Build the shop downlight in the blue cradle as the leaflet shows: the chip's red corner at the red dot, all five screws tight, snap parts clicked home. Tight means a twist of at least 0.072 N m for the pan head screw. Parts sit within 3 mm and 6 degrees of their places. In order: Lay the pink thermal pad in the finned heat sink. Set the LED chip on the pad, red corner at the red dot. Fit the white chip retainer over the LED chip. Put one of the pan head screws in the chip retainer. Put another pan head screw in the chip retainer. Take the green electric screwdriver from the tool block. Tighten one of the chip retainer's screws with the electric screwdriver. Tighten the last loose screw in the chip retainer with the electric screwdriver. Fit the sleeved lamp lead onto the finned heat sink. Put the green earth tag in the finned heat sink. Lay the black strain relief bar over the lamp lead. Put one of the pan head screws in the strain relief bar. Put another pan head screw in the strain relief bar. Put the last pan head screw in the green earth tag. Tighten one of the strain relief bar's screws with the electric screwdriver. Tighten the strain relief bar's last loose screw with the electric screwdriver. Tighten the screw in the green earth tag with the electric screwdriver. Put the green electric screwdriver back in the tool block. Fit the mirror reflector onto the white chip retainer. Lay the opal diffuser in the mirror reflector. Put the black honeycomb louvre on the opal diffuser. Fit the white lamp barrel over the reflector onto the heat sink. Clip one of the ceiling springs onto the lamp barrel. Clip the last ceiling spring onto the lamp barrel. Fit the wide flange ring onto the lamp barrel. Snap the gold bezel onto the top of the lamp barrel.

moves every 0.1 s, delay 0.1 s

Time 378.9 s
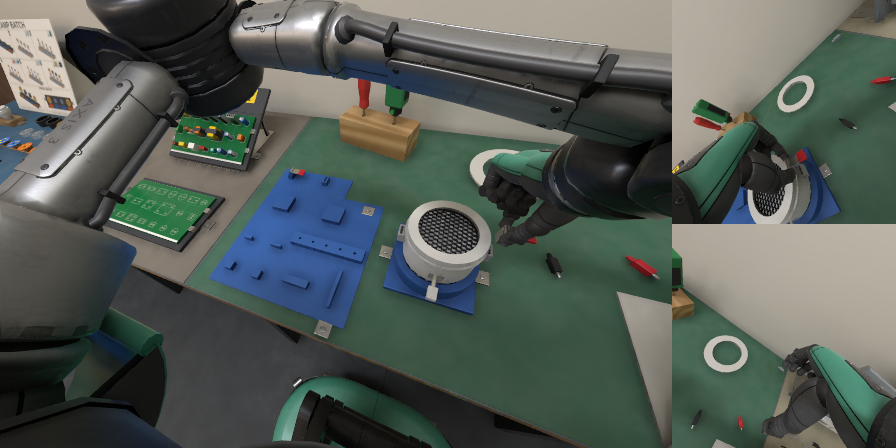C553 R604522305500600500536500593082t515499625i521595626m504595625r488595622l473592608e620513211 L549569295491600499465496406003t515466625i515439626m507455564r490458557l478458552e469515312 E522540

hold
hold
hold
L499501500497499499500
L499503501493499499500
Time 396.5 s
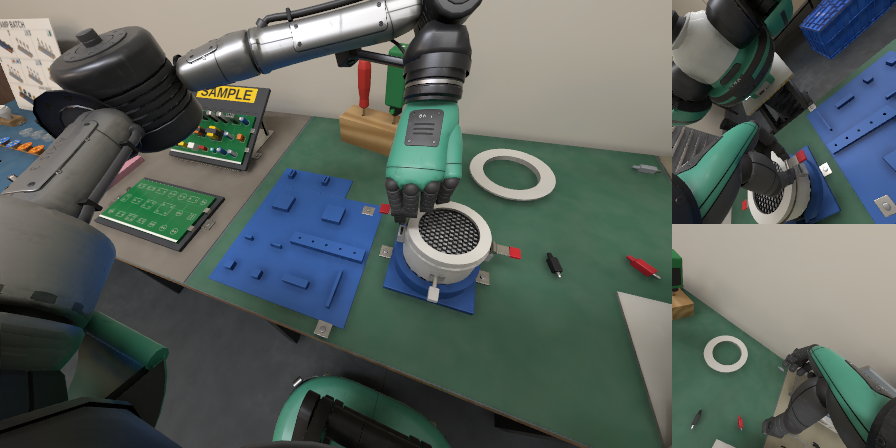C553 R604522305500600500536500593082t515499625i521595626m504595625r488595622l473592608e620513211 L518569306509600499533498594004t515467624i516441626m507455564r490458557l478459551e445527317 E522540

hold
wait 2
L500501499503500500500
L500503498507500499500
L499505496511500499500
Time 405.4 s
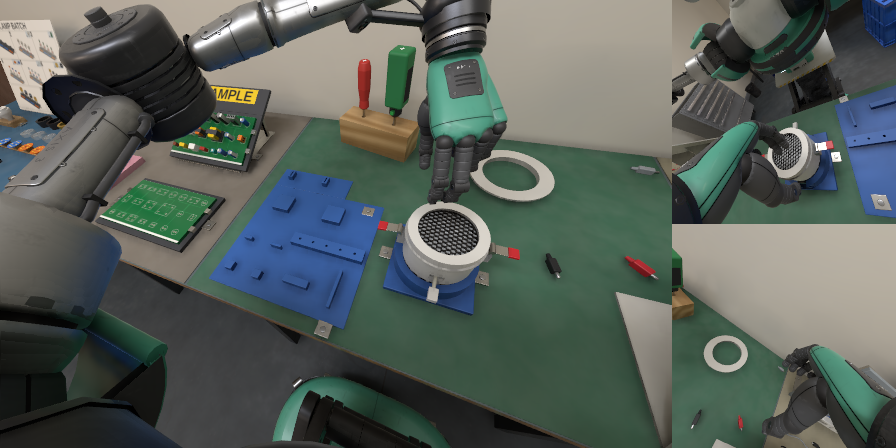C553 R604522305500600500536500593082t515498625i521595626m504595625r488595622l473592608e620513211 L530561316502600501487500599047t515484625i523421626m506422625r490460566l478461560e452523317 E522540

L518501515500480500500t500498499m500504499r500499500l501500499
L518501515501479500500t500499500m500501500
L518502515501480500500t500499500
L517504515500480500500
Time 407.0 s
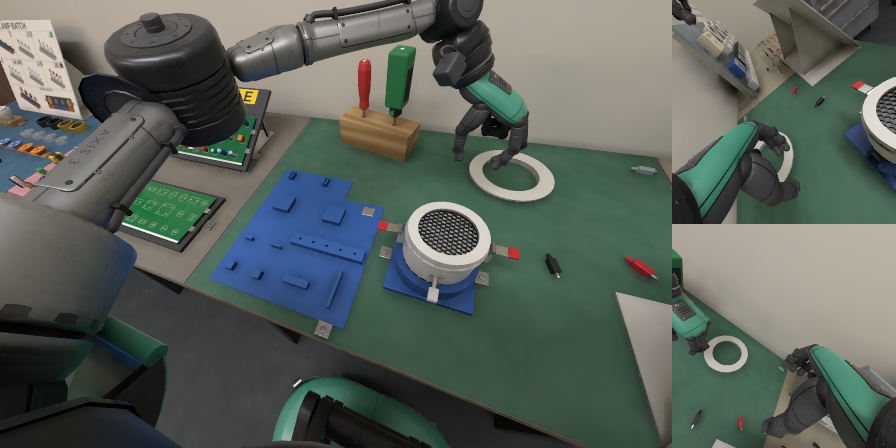C553 R604522305500600500536500593082t515499625i521595626m504595625r488595622l473592608e621514211 L559577340499600500405499530043t515483624i523424626m506424625r490459566l479461560e462525316 E522540

L518518515500479499500
L518519515501479499500
L517519515501480499500
L517520513500482500500
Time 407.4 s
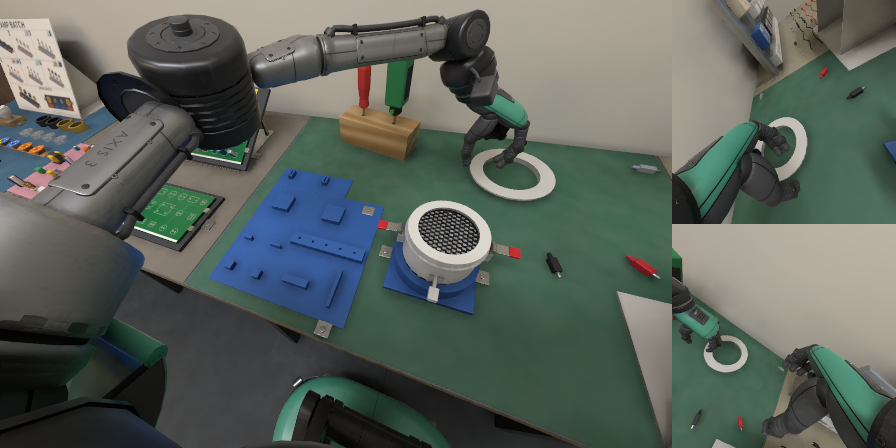C553 R604522305500600500536500593082t515499625i521595626m504595625r488595622l473592608e620513211 L565583345499600499400500505043t515483624i523424626m506424625r490459566l479461560e466526315 E522540

L512523509500486500500
L507524505501492500500
L502516502501497500500
hold
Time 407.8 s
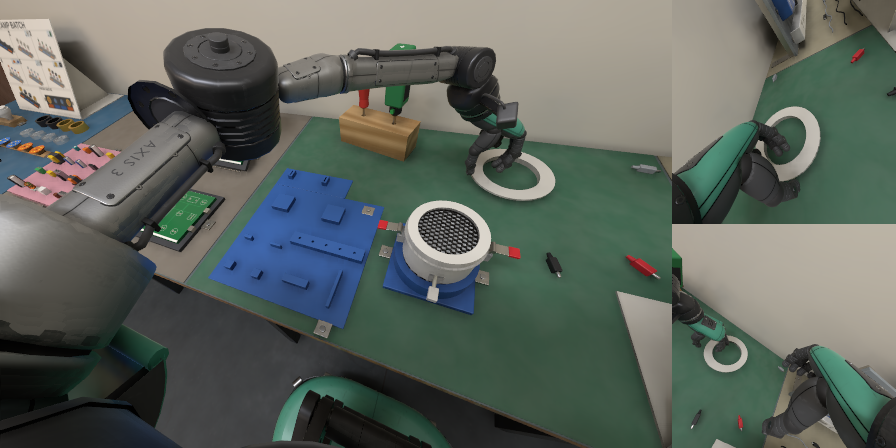C553 R604522305500600500536500593082t515499625i521595626m504595625r488595622l473592608e620513211 L570593350499600499401499485043t515483624i523424626m506424625r490459566l479461560e472530313 E522540

L500500500
hold
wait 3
L500502500
L500506500500499500500
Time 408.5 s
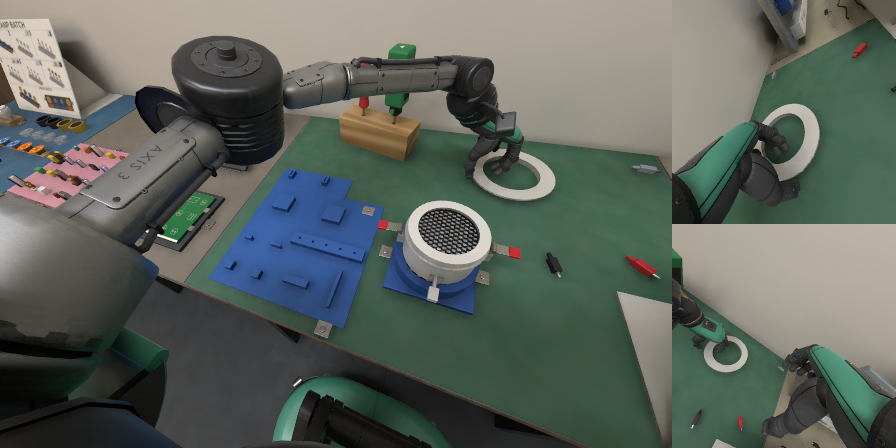C553 R604522305500600500536500593082t515499625i521595626m504595625r488595622l473592608e620513211 L570594350499600499401499485043t515483624i523424626m506424625r490459566l479461560e472530313 E522540

L499508500
L499507500e501500499
L499505500
L500503499
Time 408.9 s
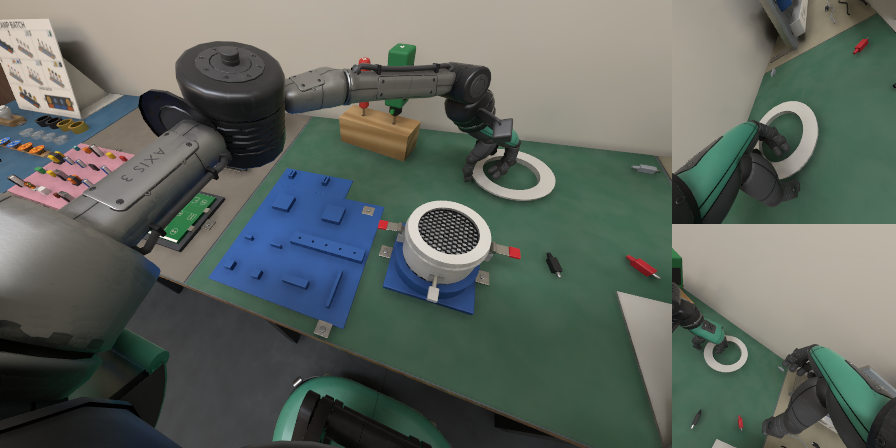C553 R604522305500600500536501593082t515499625i521595626m504595625r488595622l473592608e620513211 L570597350499600499401499484043t515483624i523424626m506424625r490459566l479461560e472531313 E522540

hold
hold
hold
hold
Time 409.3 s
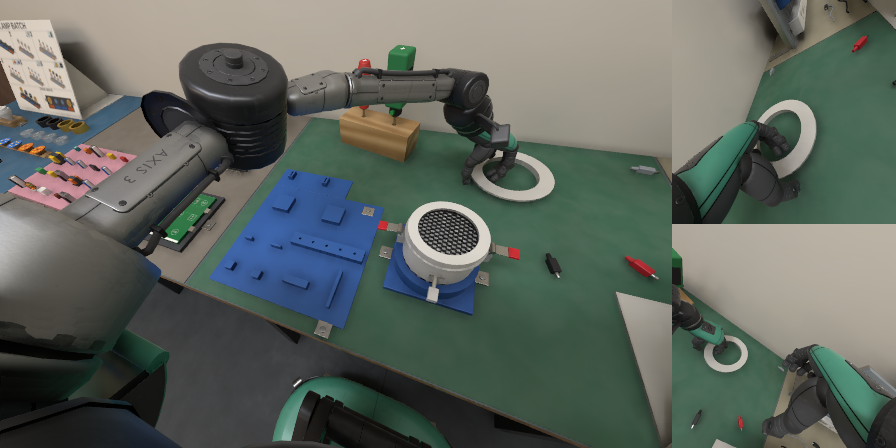C553 R604522305500600500536500593082t515499625i521595626m504595625r488595622l473592608e620513211 L570598350499600499401499484043t515483624i523424626m506424625r490459566l479461560e473532313 E522540

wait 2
Lt500495500i500506500m500505500
hold
Lt500495500i500506500m500505500
Lt500496500i500506500m500505500
Lt500496500i500506500m500505500
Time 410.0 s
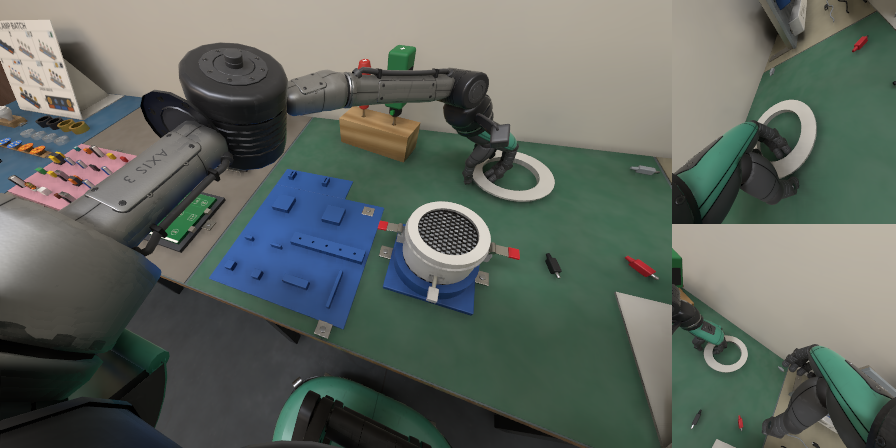C553 R604522305500600500536500593082t515499625i521595626m504595625r488595622l473592608e620513211 L570598350499600499401499484034t515478624i523430626m506429625r490459566l479461560e472531313 E522540

Lt500496500i500506500m500505500
L500500500t500495500i500501500m500505500
Lt500495500m500505500
Lt500497499i500504499m500502499
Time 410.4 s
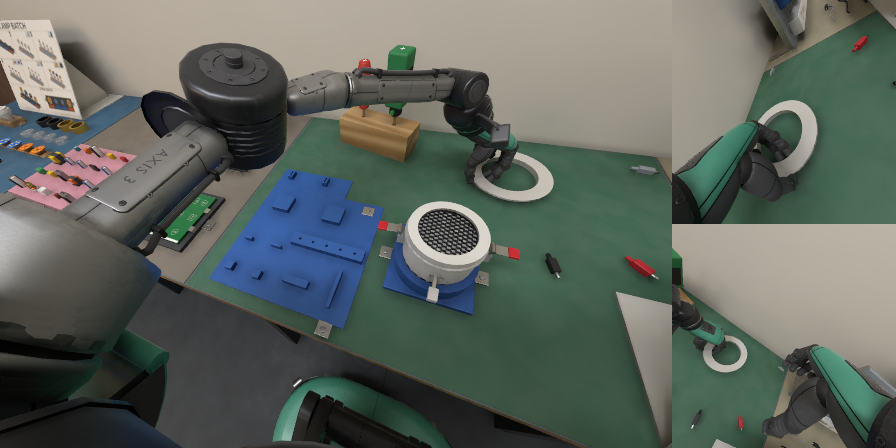C553 R604522305500600500536500593082t515499625i521595626m504595625r488595622l473592608e620513211 L570598350499600499401499484023t515474625i524436626m507435626r490459566l479461560e473532313 E522540

Lt500491498i500507499m500504498r500500499l500499498
Lt500490497i500507498m500505497r500500497l501500497
Lt501488497i499507498l501500497
Lt501487497m499505498r500500497l501500497
Lr500500497
Ll500500498
Lr500500497l500500498
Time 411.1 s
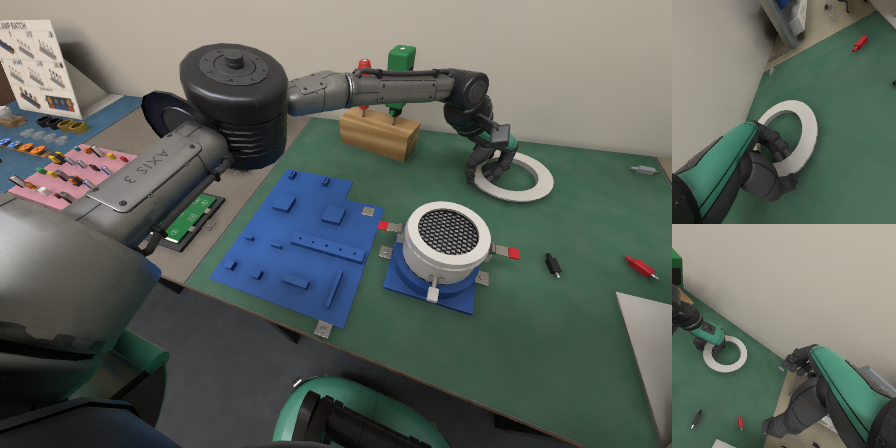C553 R604522305500600500536500593082t515499625i521595626m504595625r488595622l473592608e620513211 L570598350499600499401499484022t515474624i524437626m506436625r490460560l479461555e473532313 E522540

hold
L500498500r500499497l500499498
L500493500
L500485500
L498472498500501500500r499499498l500499499
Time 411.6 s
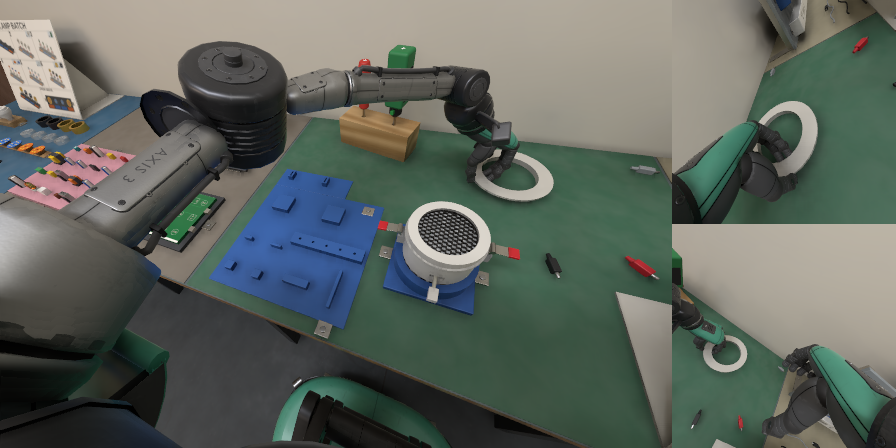C553 R604522305500600500536501593082t515499625i521595626m504595625r488595622l473592608e620513211 L570596350499600499401499484022t515473624i524437626m506436625r490459558l479460553e472530313 E522540

L495460495500502499500
L485455487500504499500t501486496i499508498m500506498r500499499l500499499e475472505
L473457479500507499500t501484495m500507497r500498499l500499499e462470506
L465461472500510499500t501483495i499510497m500508497e454473505
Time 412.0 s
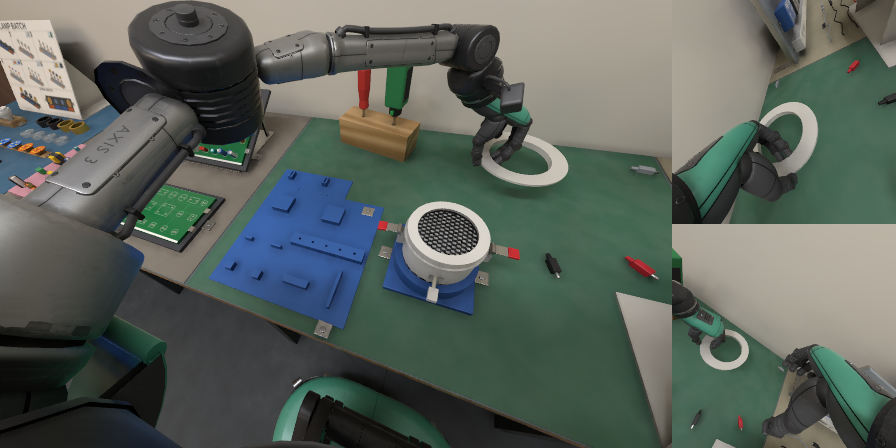C553 R604522305500600500536501593082t515499625i521595626m504595625r488595622l473592608e620513211 L567582347500600500401500488022t515473624i524436626m506435625r490458556l478459551e467524314 E522540

L462465469500511499500
L461470467499511499500
L459473467499512499500
L457479465499513499500e452494495
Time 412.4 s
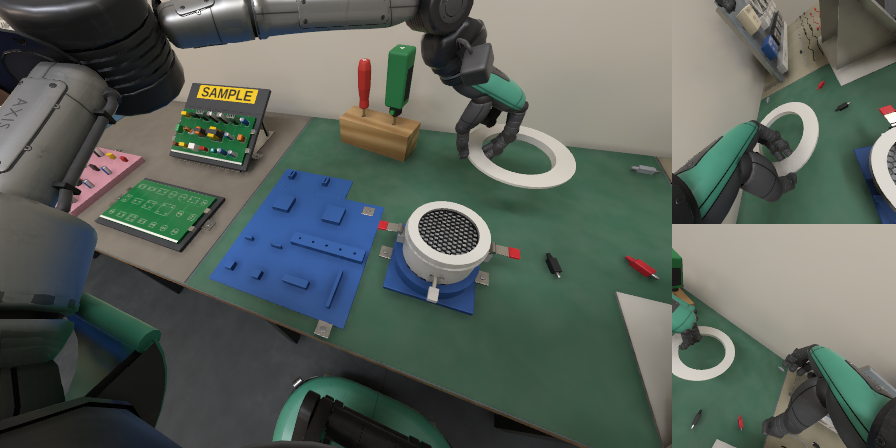C553 R604522305500600500536501593082t515499625i521595626m504595625r488595622l473592608e620513211 L549567333502600500400502504021t515472624i524437626m507435625r490457556l478458551e443514315 E522540

L456484464499513499500e453498493
L455492463498513499500e453503491
L454499463498513499500e453509489
L455502464499513498500e457510487
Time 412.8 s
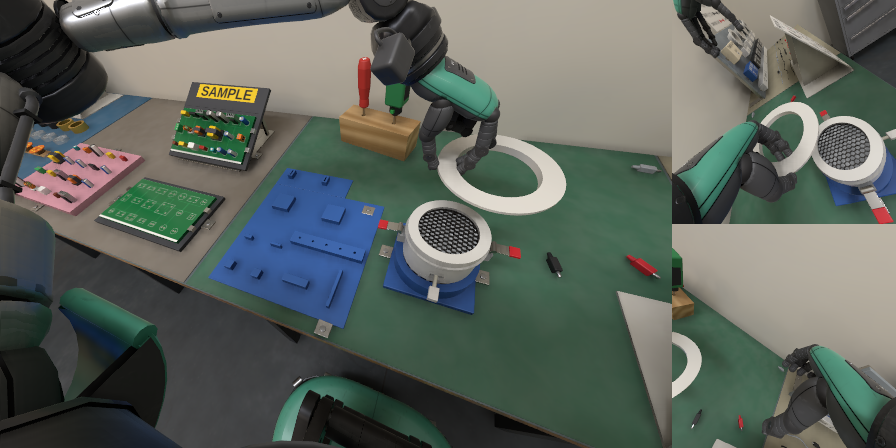C553 R604522305500600500536501593082t515499625i521595626m504595625r488595622l473592608e620513211 L531563318505600499403505522021t515472624i524437626m507435625r490457556l478458551e424514311 E522540

L458505466499512499500
L468511474499510500500t503484496
L480513483498507500500
L491510492
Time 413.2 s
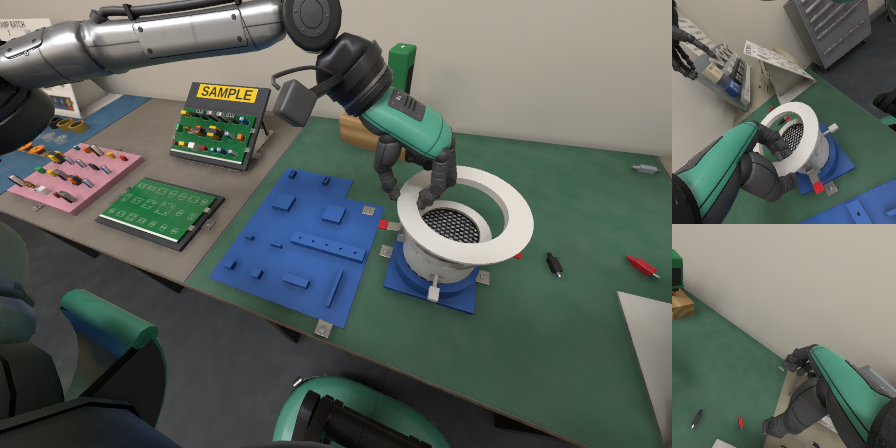C553 R604522305500600500536500593082t515499625i521595626m504595625r488595622l473592608e621513211 L519565308506600499406506534021t515473624i524437626m507435625r490457556l478458551e413518307 E522540

L497505497499501500500
hold
hold
L500499500
hold
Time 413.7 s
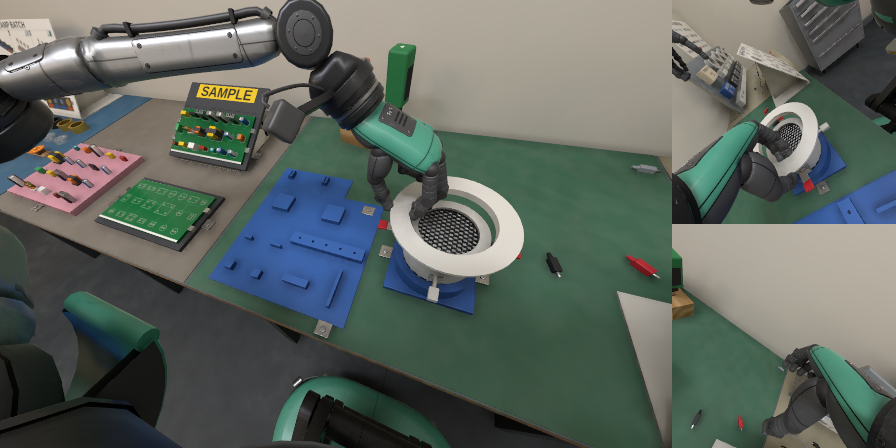C553 R604522305500600500536500593082t515499625i521595626m504595625r488595622l473592608e620513211 L518567306506600497407507536021t516473624i524437626m507436625r490457556l478458551e410519307 E522540

hold
L502501500500500503500
L503502500501500505500
L503504499501500505500
L501505500
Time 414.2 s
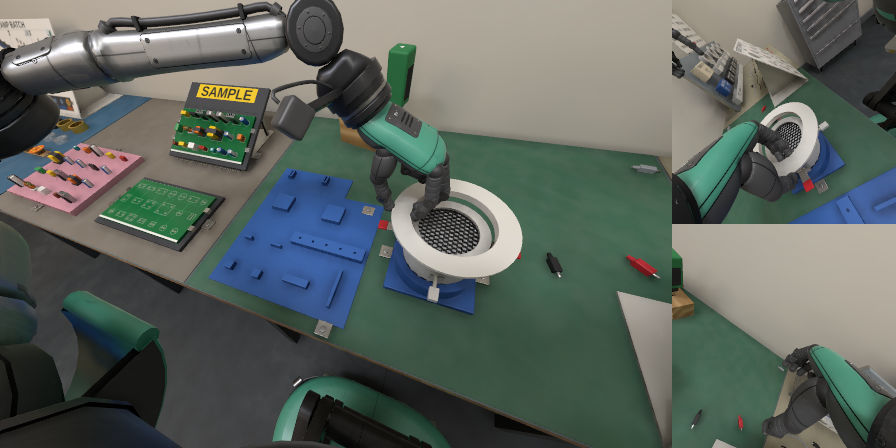C553 R604522305500600500536500593082t515499625i521595626m504595625r488595622l473592608e620513211 L518568307501600498407502536021t516473624i524437626m507436625r490457556l478458551e413519307 E522540

L499505500
L498503501
L499503500500500499500
L499503500499500498500
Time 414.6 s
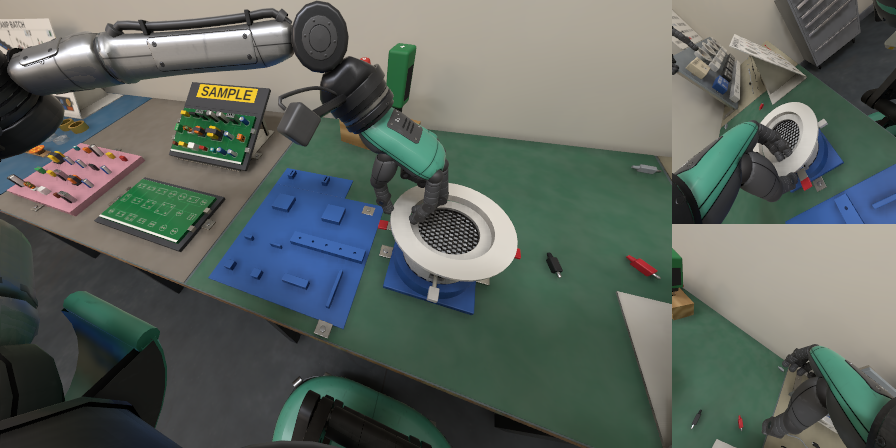C553 R604522305500600500536500593082t515499625i521595626m504595625r488595622l473592608e620513211 L518570307500600498407501536021t516473624i524436626m507436625r490457556l478458551e414519308 E522540

L499503500499500497500
L499502500
L500503500499500498500
L500503500499500498500
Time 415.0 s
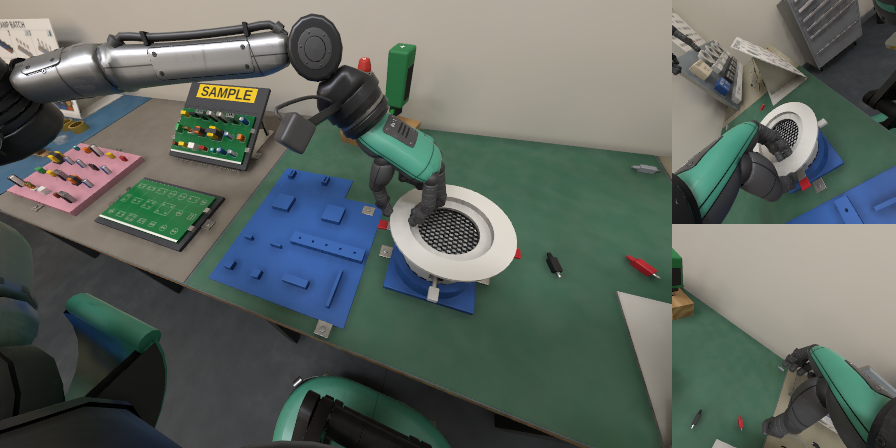C553 R604522305500600500536500593082t515499625i521595626m504595625r488595622l473592608e620513211 L518571307503600497407504536021t516473624i524437626m507436625r490457556l478458551e412520308 E522540

hold
hold
hold
hold
hold
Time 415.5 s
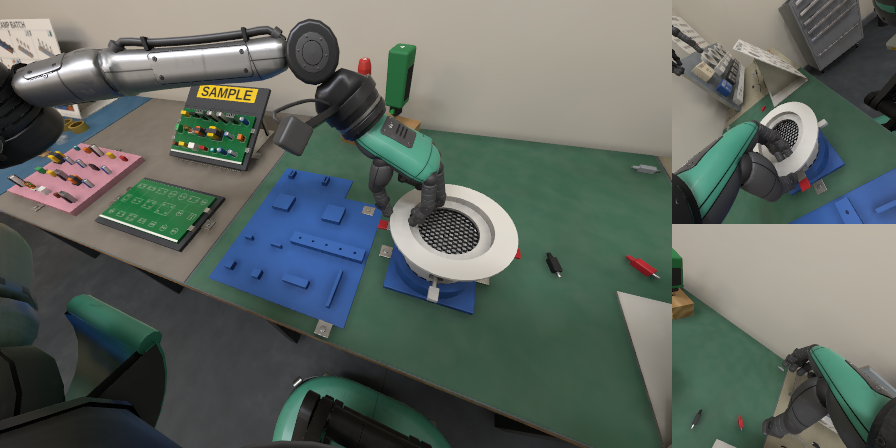C553 R604522305500600500536500593082t515499625i521595626m504595625r488595622l473592608e621513211 L518571307505600496407506535021t516473624i524437626m507436625r490457556l478458551e411521307 E522540

hold
hold
hold
hold
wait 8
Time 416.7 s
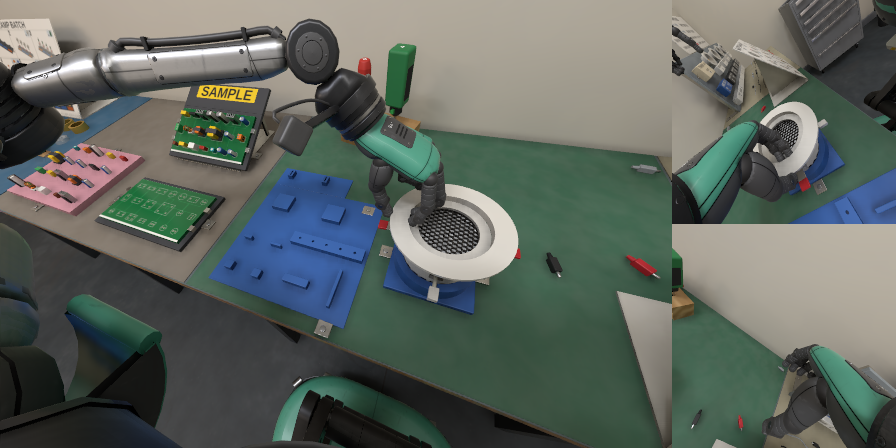C553 R604522305500600500536500593082t515499625i521595626m504595625r488595622l473592608e620513211 L518571307505600496407506535021t516473624i524437626m507436625r490457556l478458551e411521307 E522540

hold
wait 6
Lt501488497i498507498m500505498
Lt500496499i500502499m500501499
Lt500501500i500499500m500499500
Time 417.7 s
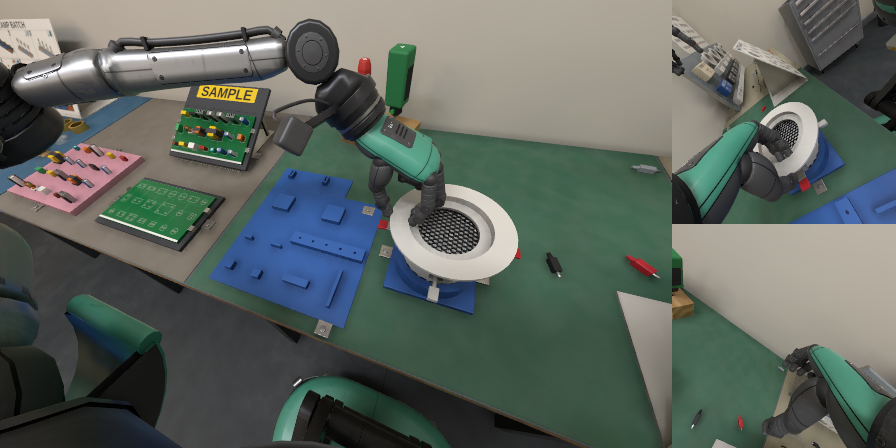C553 R604522305500600500536500593082t515499625i521595626m504595625r488595622l473592608e621513211 L518571307505600496407506535022t516473624i524437626m507436625r490457556l478458551e411521307 E522540

L500502500t500501500i500498500m500498500
Lt500501500i500498500m500498500
Lt500502500i500497500m500497500
Lt500506500i500490500m500493500r500501502l500501501
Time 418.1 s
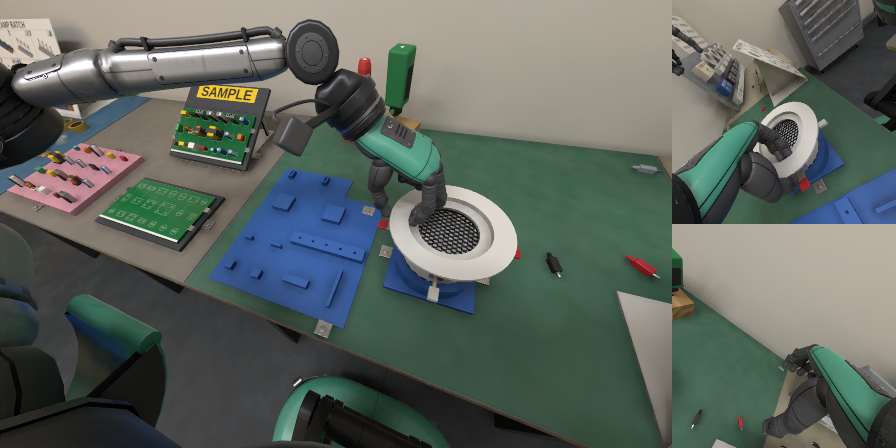C553 R604522305500600500536500593082t515499625i521595626m504595625r488595622l473592608e620513211 L518572307505600496407506535026t516476624i524436625m507434625r490457556l478458551e411521307 E522540

Lt500506500i500488501m500490501r500502504l501502503
Lt500503500i500488500m499491501r500504505l501502506
Li500491500m499493501r500502506l500500504
Lt500499500i500498500r500500504l500501503
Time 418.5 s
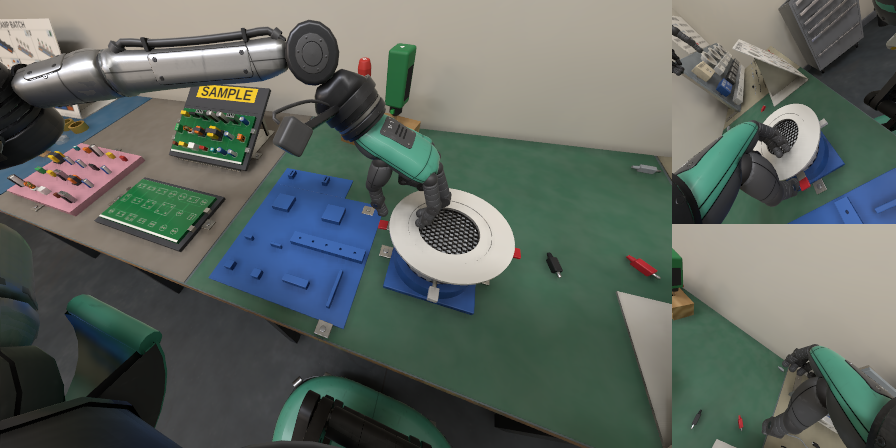C553 R604522305500600500536500593082t515499625i521595626m504595625r488595622l473592608e621513211 L518572307505600496407506535041t515481624i524423625m506426625r490460561l478460556e411521307 E522540

Li500503500r500499503l500500502
Li500505500r500500502
Lr500500502l501500502
Lr500500502
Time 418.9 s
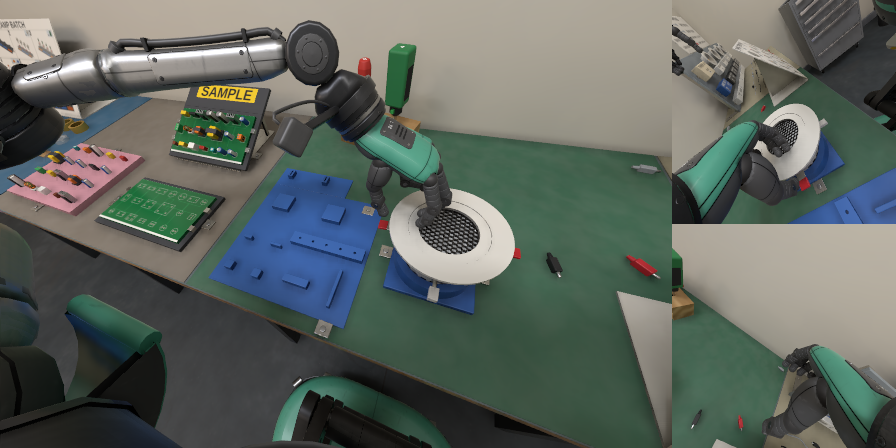C553 R604522305500600500536500593082t515499625i521595626m504595625r488595622l473592608e621513211 L518572307505600496407506535039t515480624i524427625m506425625r490460565l479460559e411521307 E522540

Lm501497501
hold
Lm501498502
hold
L500499499
L500493499
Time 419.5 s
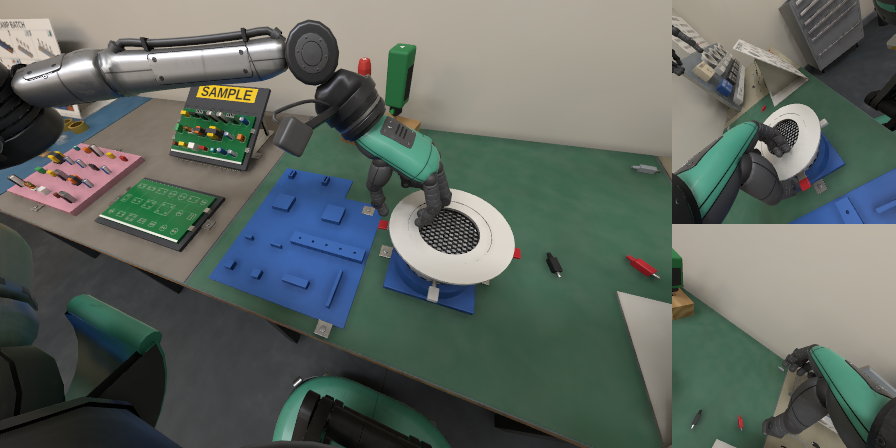C553 R604522305500600500536500593082t515499625i521595626m504595625r488595622l473592608e620513211 L518571307505600496407506535038t515480624i524427625m506426626r490459566l479461559e411521307 E522540

L501487499t500503500i500496500m500494501e501491499
L507486497t500509500i500491500m500491499
L513491494501500501500t500514500i500486500m500488499
L520499492501500502500t500517500i500483500m500486499
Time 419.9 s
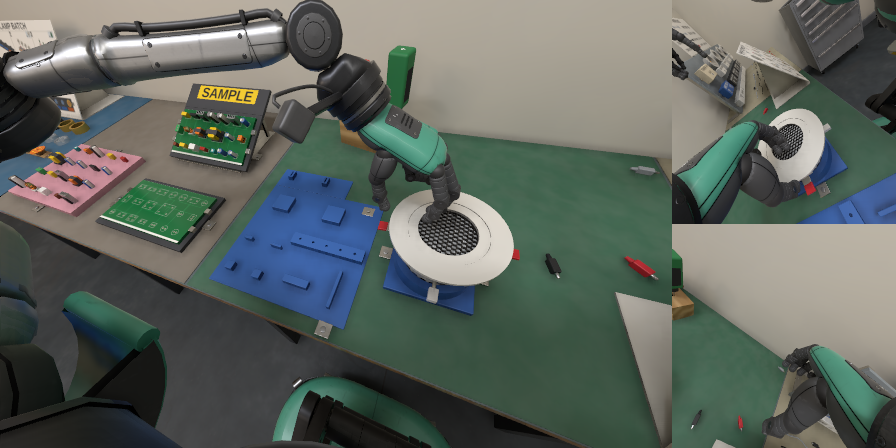C553 R604522305500600500536500593082t515498625i521595626m504595625r488595622l473592608e621513211 L520568306505600496407506535051t515485625i524420625m507418626r490459566l479461559e412519308 E522540

L524503491502500502500t500518500i500483500m500485499
L525506490502500502500t500518499i500486500m500484500
L523505490501500502500t500513499i500491500m500487500
L520504492501500502500i500493499
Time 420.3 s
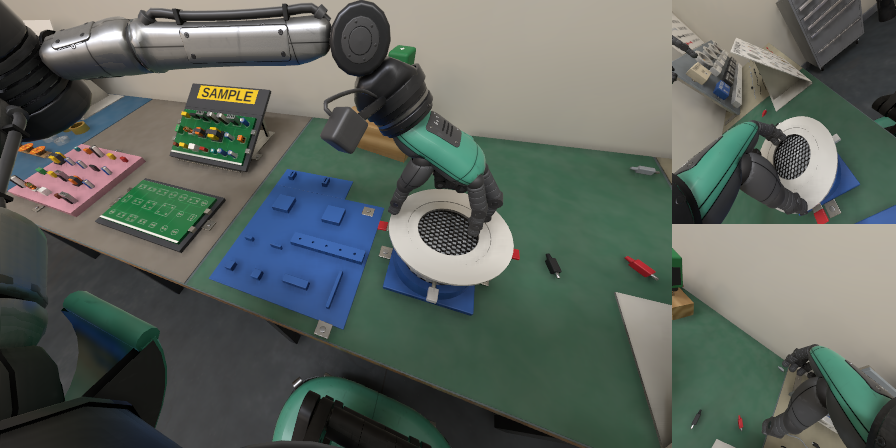C553 R604522305500600500536501593082t515499625i521595626m504595625r488595622l473592608e620513211 L529569303501600499407502536095t515509624i524399625m507398626r490459566l479461559e422516311 E522540

L515503494e516491503
L508502497e509494501
hold
hold
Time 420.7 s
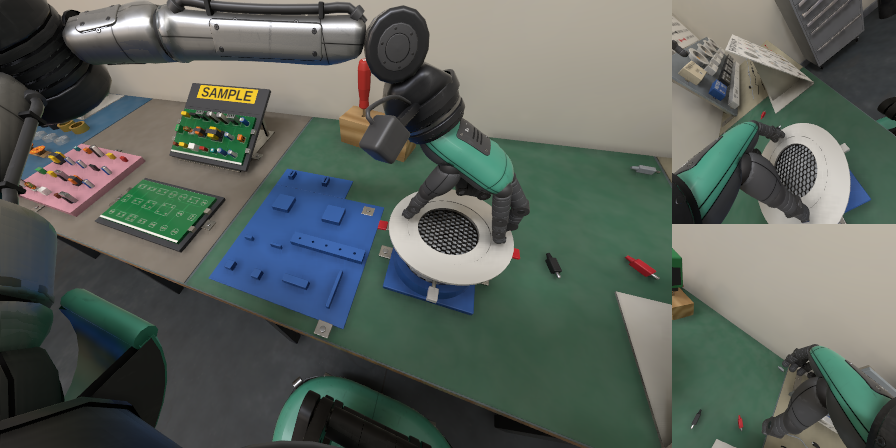C553 R604522305500600500536500593082t515499625i521595626m504595625r488595622l473592608e620513211 L534570300500600499407500536096t515512623i524395625m507393626r490459566l479461559e429514313 E522540

hold
hold
hold
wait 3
L500504500
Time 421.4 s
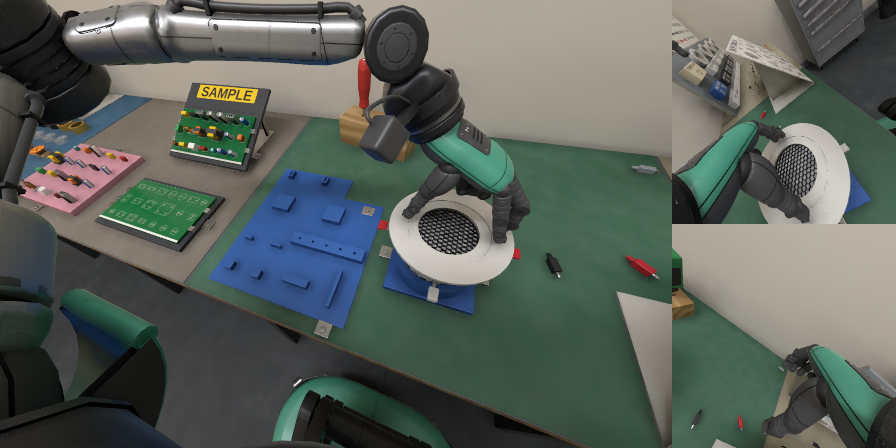C553 R604522305500600500536500593082t515499625i521595626m504595625r488595622l473592608e620513211 L534570300500600499407500536096t515512623i524395625m507393626r490459566l479461559e429514313 E522540

L500508500500499500500
L499511500
L499512500m499500500
L499516500
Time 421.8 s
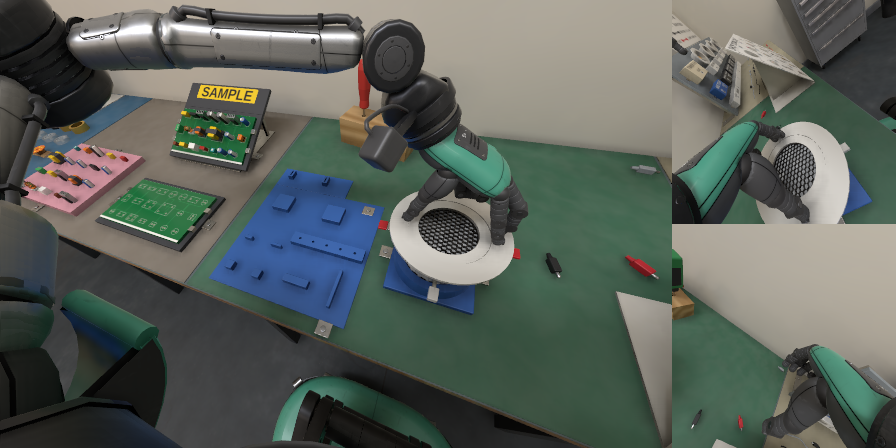C553 R604522305500600500536500593082t515499625i521595626m504595625r488595622l473592608e621513211 L534572301501600499406501535096t515512623i524395625m507393625r490459566l479461559e429515313 E522540

L500518500
L499518500500500503500
Lt501497501m499500502
hold
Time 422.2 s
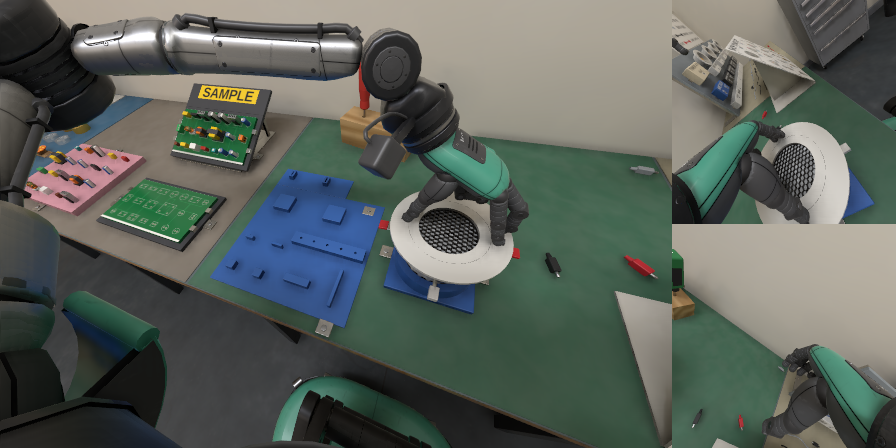C553 R604522305500600500536500593082t515498625i521595626m504595625r488595622l473592608e621514212 L535573301503600500406503534096t514515622i524395625m507394624r490459566l479461559e429516314 E522540

Lt501496501
Li500498499m498499503
Lt502495502
L498516501t502494502i500497499m498499503
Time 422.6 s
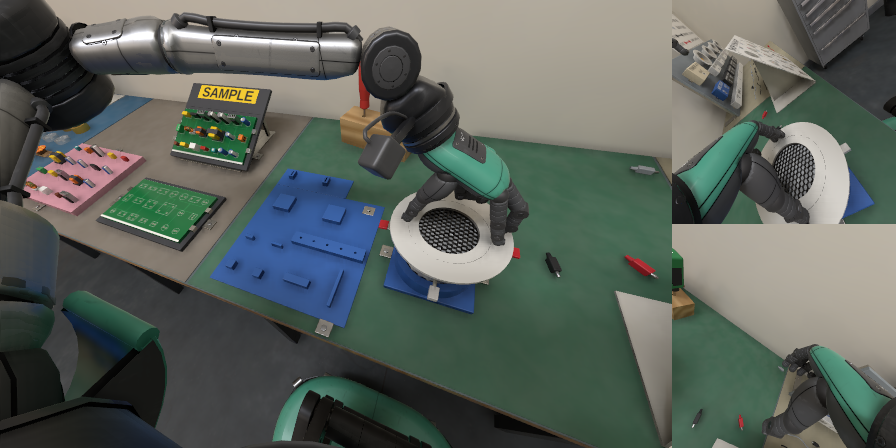C553 R604522305500600500536500593082t515499625i521595626m504595625r488595622l473592608e621514212 L535572301503600500406503535096t514515622i524396625m507394624r490459566l479461559e429516314 E522540

L499511501t502494502m498499503
L499506501t502494502i500497499
L500500500i500499500
L500495500i500501500
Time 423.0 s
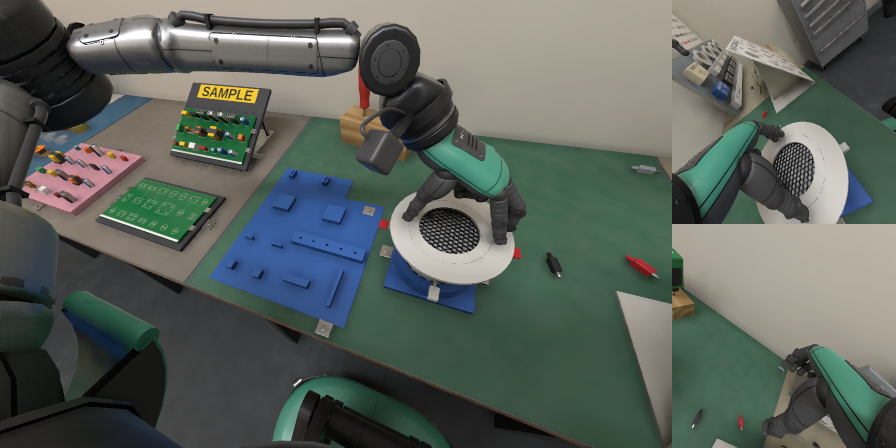C553 R604522305500600500536500593082t515499625i521595626m504595625r488595622l473592608e621513211 L534572301502600500406502535096t515511623i524393624m507392626r490459566l479461559e428515313 E522540

L501492500
L501491500t500502499m500501499
Lt499503499
Lt499504499m501500498
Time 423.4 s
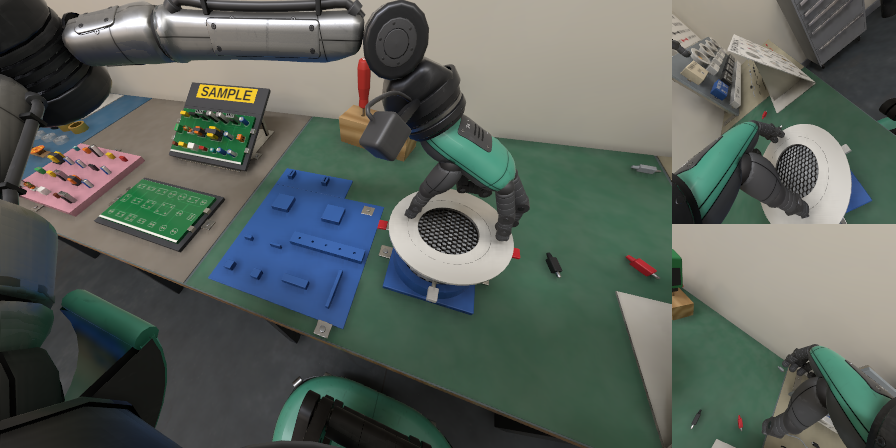C553 R604522305500600500536500593082t515499625i521595626m504595625r488595622l473592608e620513211 L534569301500600500406500535096t516509624i524394624m505394627r490459566l479461559e428514313 E522540

hold
hold
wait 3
L496488501e496492497
L491476504500498500500
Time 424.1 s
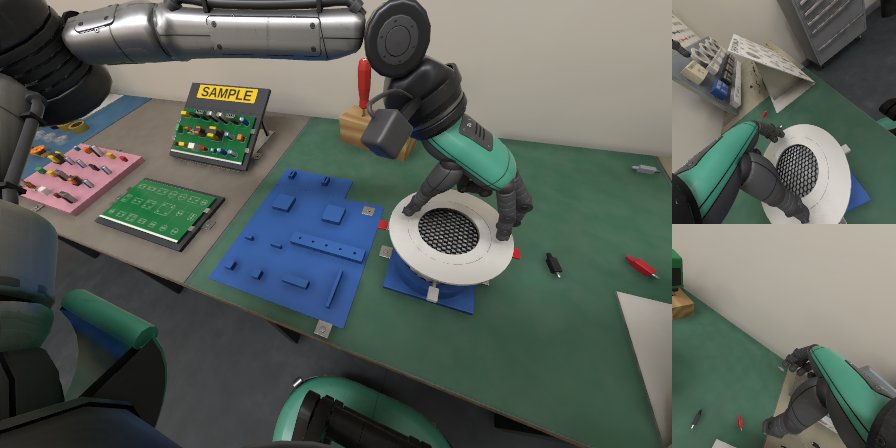C553 R604522305500600500536500593082t515499625i521595626m504595625r488595622l473592608e620513211 L534569301500600500406500535096t515513623i524394624m506393625r490459566l479461559e429514313 E522540

L477471513500494500500
L462475520500491500500
L452479526500488500500
L450482527500488500500e454505477
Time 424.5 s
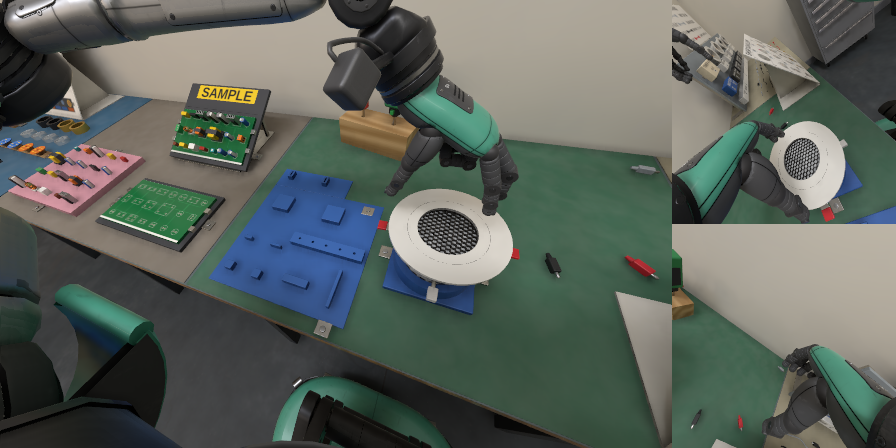C553 R604522305500600500536500593082t515499625i521595626m504595625r488595622l473592608e620513211 L523558307500600500403500526096t515512623i524394624m506393625r490459566l479461559e414513307 E522540

L450484528500487501500e457506475
L450484528500487501500e462509475
L449485528499487501500e466512475
L449484529500488500500
